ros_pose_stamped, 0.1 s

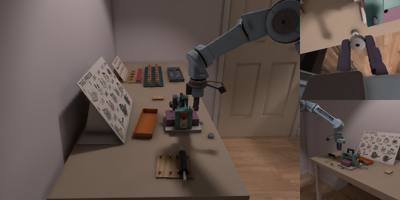R 683 11 137, 0 1 -100, 76 -65 -1, 24. Base. Camera 127 605 529, 76 -51 -41, -57 -82 -3
pose: {position: {x: 0.6831, y: 0.0108, z: 0.1373}, orientation: {x: -0.907, y: -0.421, z: 0.000, w: 0.006}}
gripper: {position: 0.0239}
base: {forward: 0.0000, left: 0.0000, turn_left: 0.000}

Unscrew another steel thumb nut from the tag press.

pose: {position: {x: 0.6609, y: 0.0054, z: 0.1193}, orientation: {x: -0.979, y: -0.202, z: 0.002, w: 0.006}}
gripper: {position: 0.0000}
